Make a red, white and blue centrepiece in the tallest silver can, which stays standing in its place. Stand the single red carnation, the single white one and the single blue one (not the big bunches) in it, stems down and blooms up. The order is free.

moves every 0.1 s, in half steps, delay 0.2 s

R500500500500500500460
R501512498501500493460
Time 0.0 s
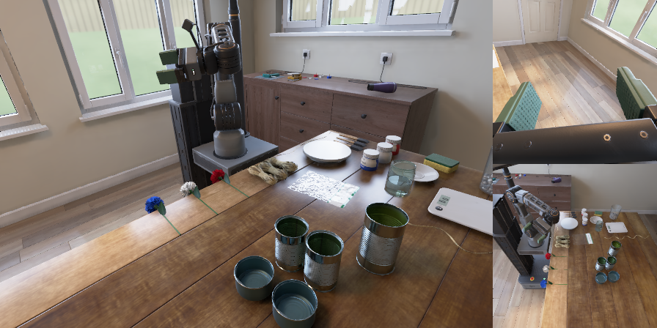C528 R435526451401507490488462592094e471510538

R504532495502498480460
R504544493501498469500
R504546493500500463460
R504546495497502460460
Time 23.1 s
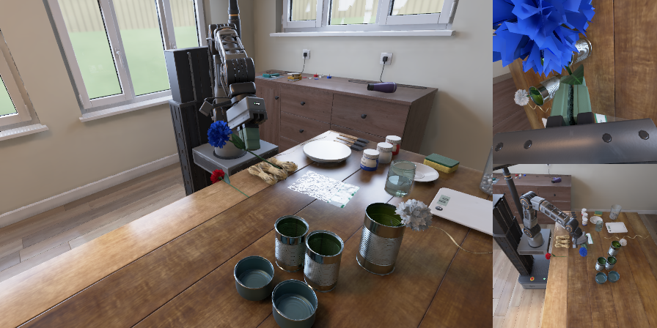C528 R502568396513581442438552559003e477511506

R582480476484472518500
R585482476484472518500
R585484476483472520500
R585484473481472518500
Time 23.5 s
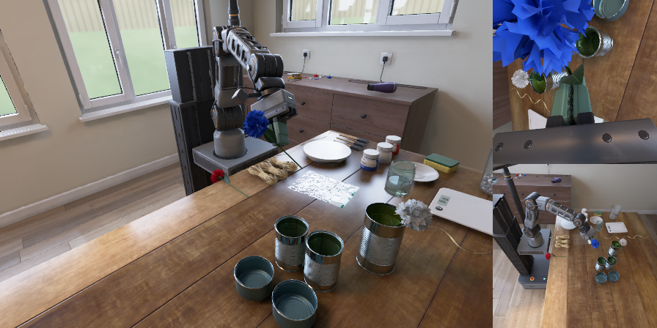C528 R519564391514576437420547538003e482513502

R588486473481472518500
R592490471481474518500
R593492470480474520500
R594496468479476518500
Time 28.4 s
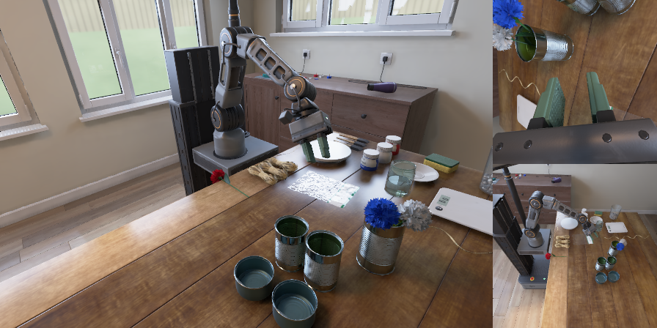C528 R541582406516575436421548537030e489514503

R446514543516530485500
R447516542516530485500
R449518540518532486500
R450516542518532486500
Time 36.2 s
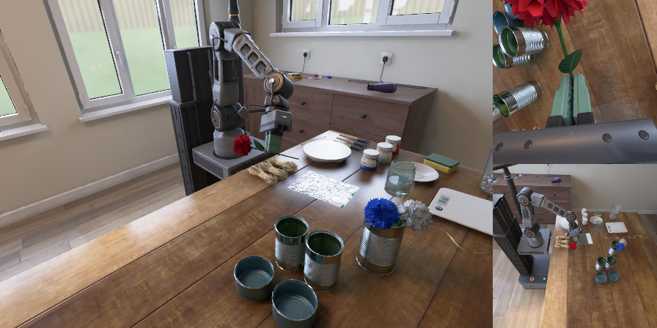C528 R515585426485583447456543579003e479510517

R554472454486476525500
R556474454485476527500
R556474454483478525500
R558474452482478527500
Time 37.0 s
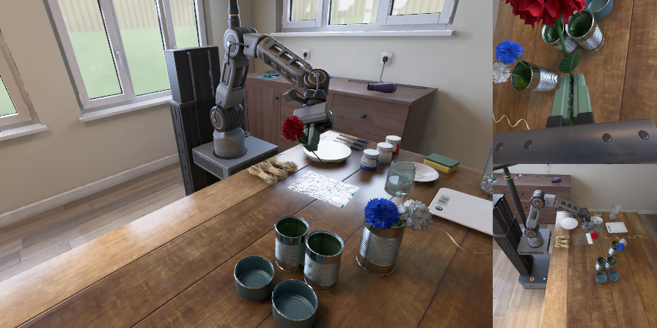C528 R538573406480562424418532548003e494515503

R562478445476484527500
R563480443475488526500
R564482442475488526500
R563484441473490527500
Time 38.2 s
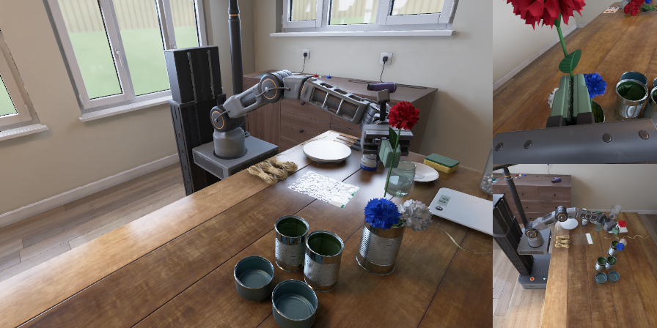C528 R572567371477509403403500523003e523550478

hold
R500504500
R500524500
R500546500
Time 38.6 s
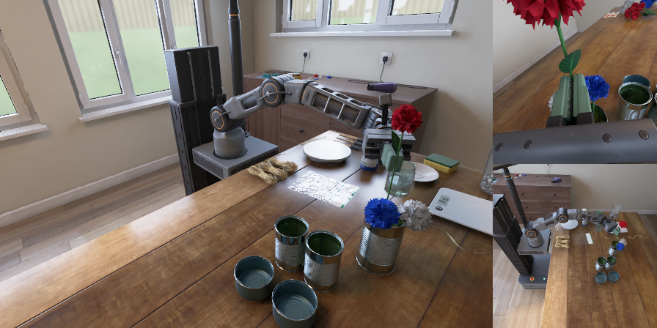C528 R572568370477507403403500523003e524551477

R501564498
R500564500
R500558500
R500550500
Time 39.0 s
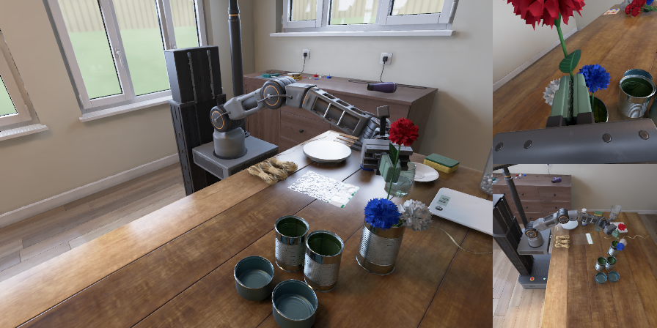C528 R572576370477507403403500523003e524554476

R500540500
R500532500500500500524
R500516500
hold
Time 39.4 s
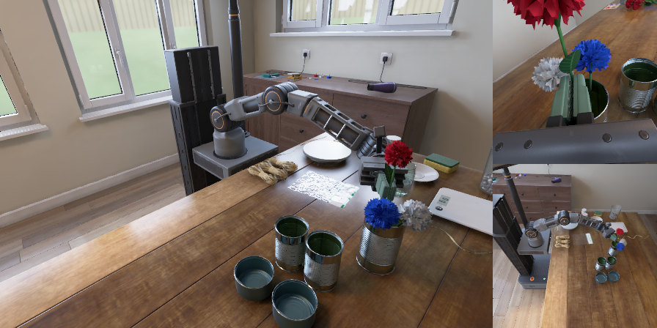C528 R572587370477507403403500523003e526558475

hold
hold
hold
hold
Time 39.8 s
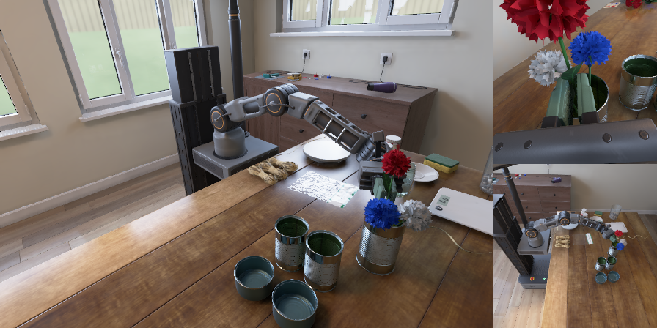C528 R572589370477507403403500523014e526559475

hold
hold
hold
R500500503510496498513
R498500506518494497500
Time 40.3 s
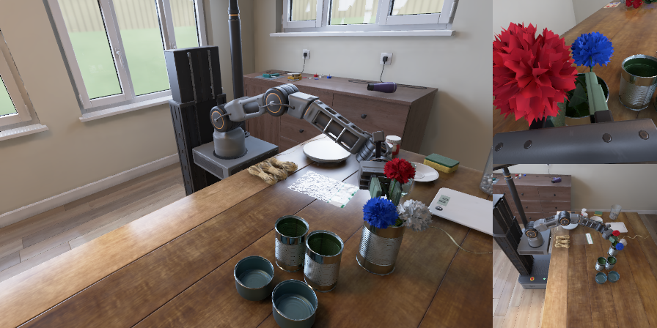C528 R572589370477507403403500523027e526559475

R491496508525492496500
R488500508529490494500
R484498510531488495500
R482502508532488496500
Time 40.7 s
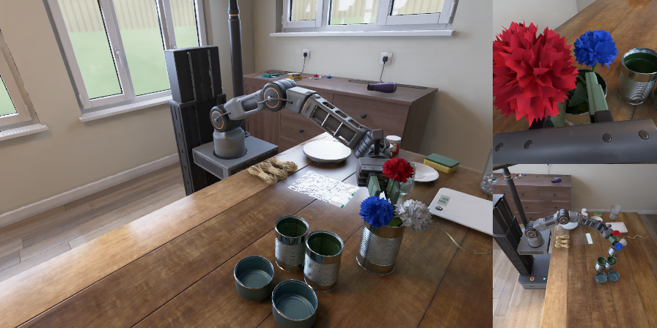C528 R572589371481518403402499519027e524553476

R481502507532488496500
R482502508532488496500
R485500511532488496500
R488502511534488498500
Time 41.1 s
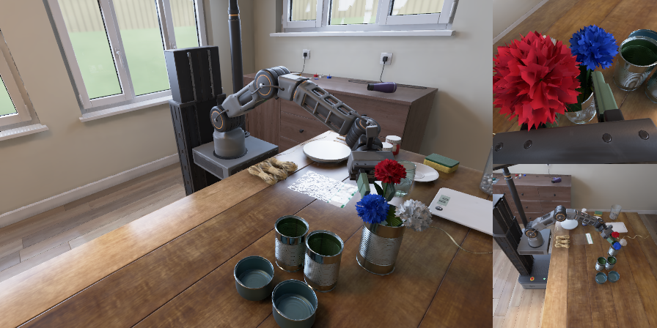C528 R568589373490540409401499511040e518544478

R492502512534488501500
R497502513533488499500
R498504514533488499500
R498504514533488502500
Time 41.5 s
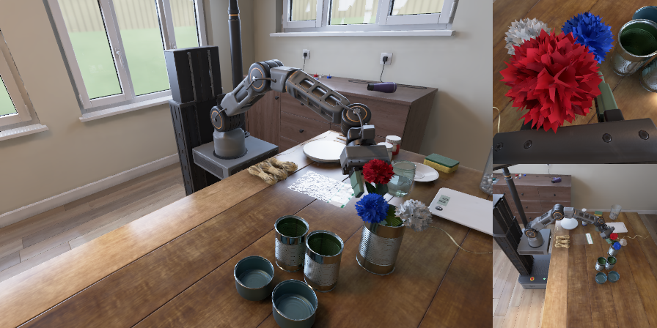C528 R565589375498561421400500502040e513539478

R498504511531490504500
R498506511530490502500
R498506511527490502500
R498502509521492503500
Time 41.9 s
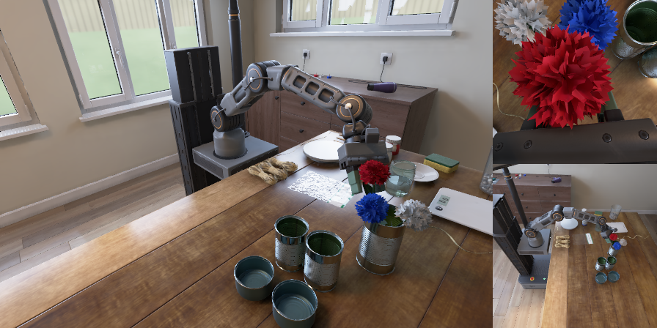C528 R565590378504578437400500494040e512540476

R499502504513494501500
hold
hold
hold
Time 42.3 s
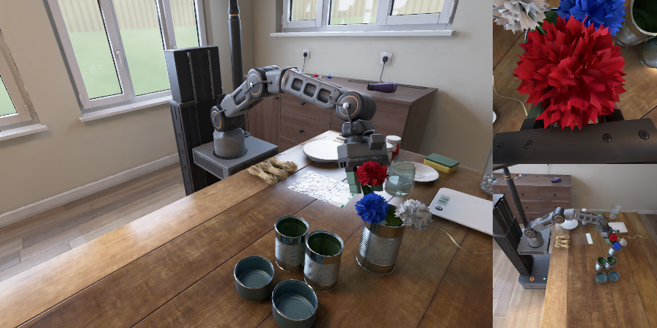C528 R565591380506587450401500487040e512543473

R499500507
R498500514
R498498517
R498498517500500500540
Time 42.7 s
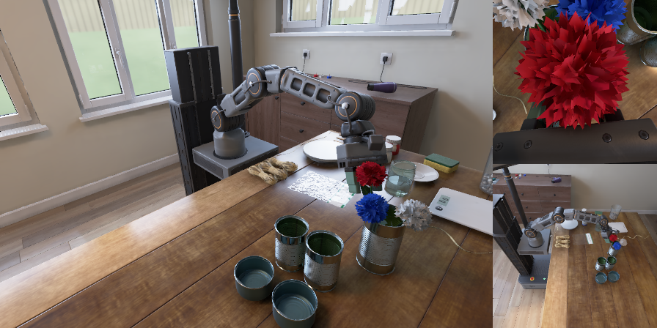C528 R565591381507587451401500487040e511543473

R497498519500500500540
R496498523500500500540
R496498531500502500540
R494494543500500500540
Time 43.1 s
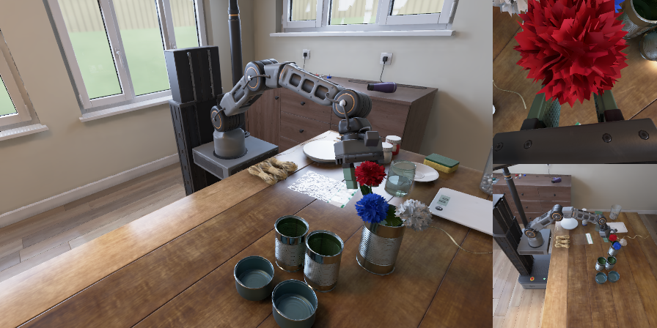C528 R564591385507587450401500487040e510539476

R494486556500500500540
R492478567500500500538
R491466571
R491456571502500501500
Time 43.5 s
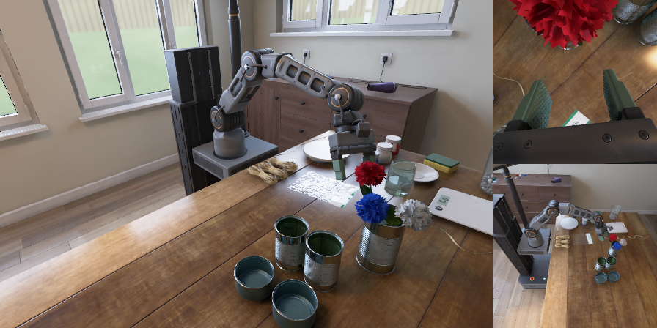C528 R563589395507586450401500488070e508531483

R491450562
R492454549
R495472527
hold
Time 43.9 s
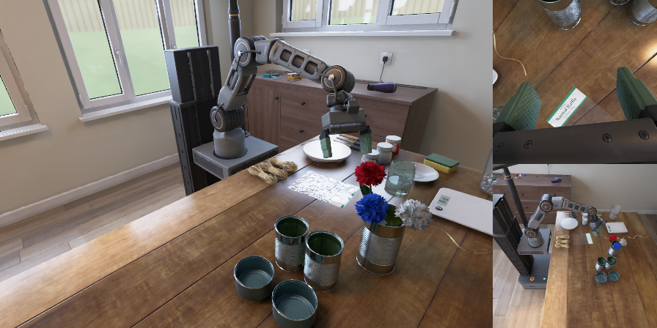C528 R561579409506586450401500487094e502522494

hold
hold
R502500470489496498500
R505504440477492496500
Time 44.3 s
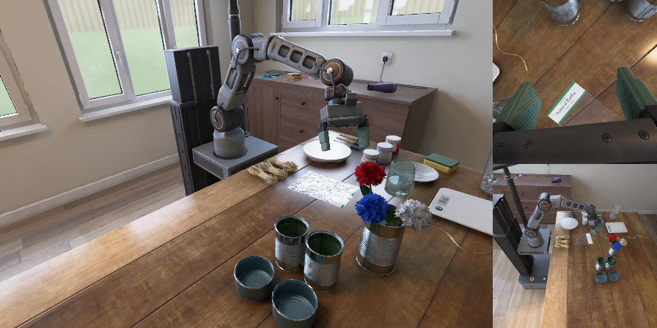C528 R561577411506587451401500488094e500520497

R507506419473490495500
R508504412470488495500
R511502411473490495500
R512502417480492496500
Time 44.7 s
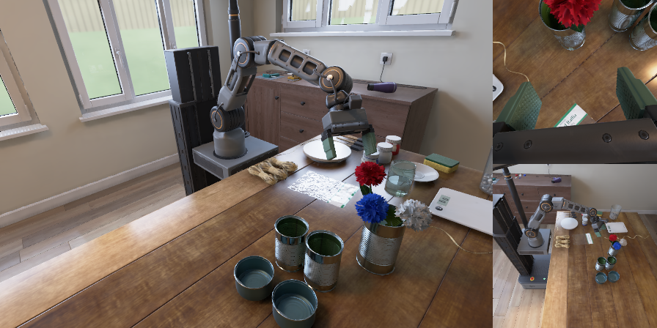C528 R562578398512578438402500482094e502522493

R512502431
R512502441
R511500457
R508500470
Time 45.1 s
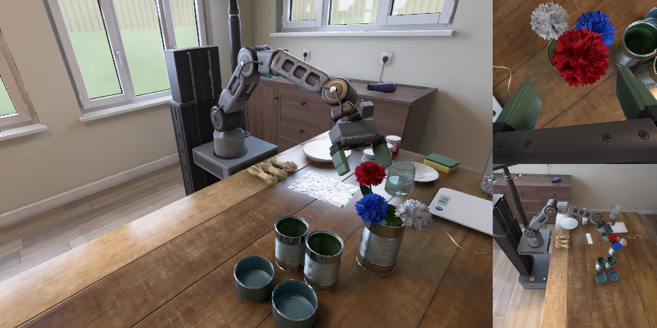C528 R564578382516570431403500477094e505528484

R509498481498500499500
R512500486
R516500490
R521500494
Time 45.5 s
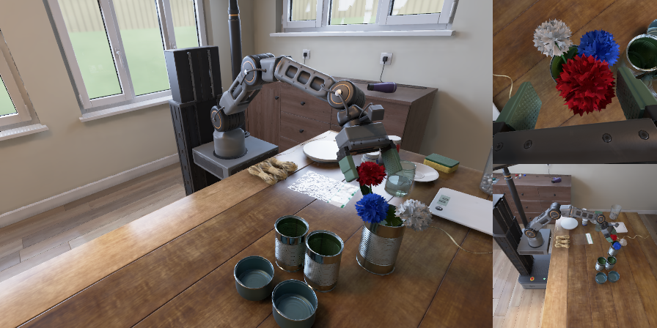C528 R566578376516570430403500477094e508534479

R523500499
R524500500
R526500501
R526500501
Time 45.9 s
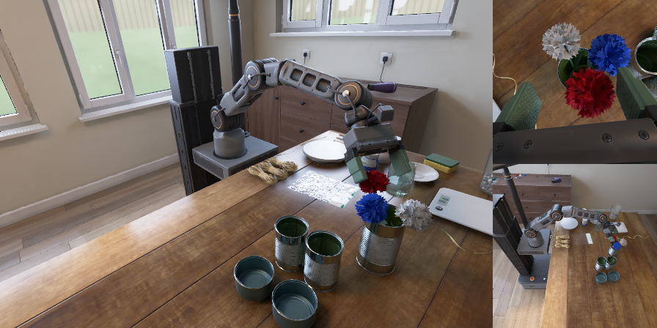C528 R571578375516570430403500477094e510538477

R523500501
R520498499
R511500499
hold
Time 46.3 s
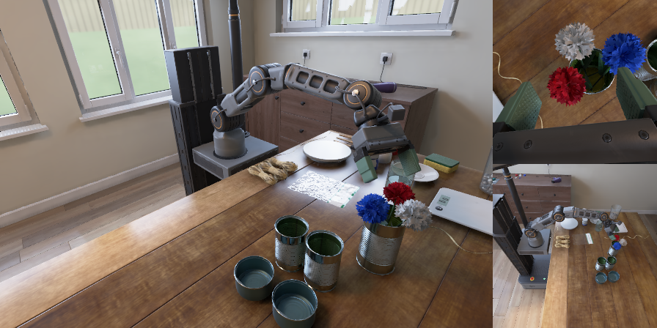C528 R576578375516570430403500477094e514542476

hold
R496484523
R489468549
R483456571
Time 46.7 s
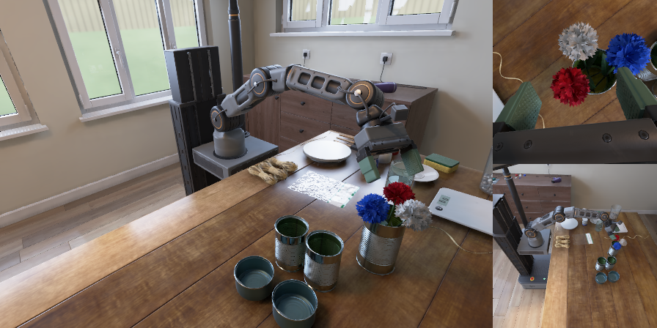C528 R577578375516570430403500477094e515543475

R480460581
R480466584
R480472584
R482480572
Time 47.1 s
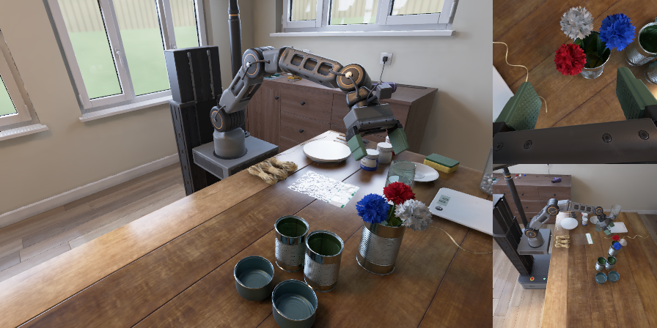C528 R573570390517569430403500477094e509530486

R486486562
R492492536
R497498513
hold
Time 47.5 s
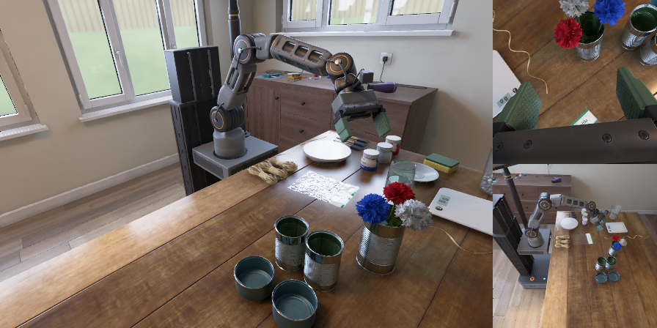C528 R570566405517569430403500477094e502520498

hold
hold
hold
hold
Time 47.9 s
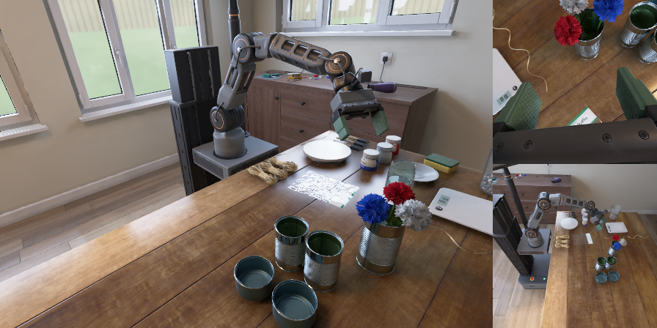C528 R570566406516570430403500477094e501519499

hold
hold
hold
hold
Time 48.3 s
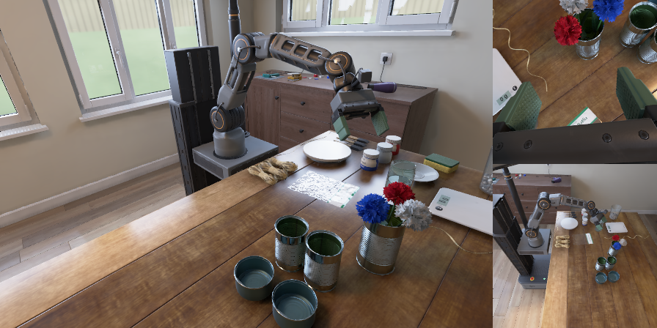C528 R570566405516570430403500477094e501519499

hold
hold
hold
hold
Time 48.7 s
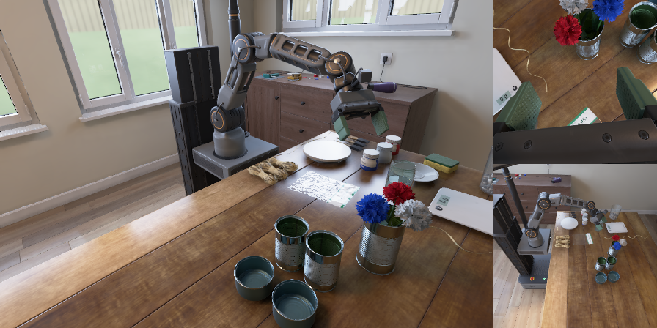C528 R570566405516570430403500477094e501519499

done
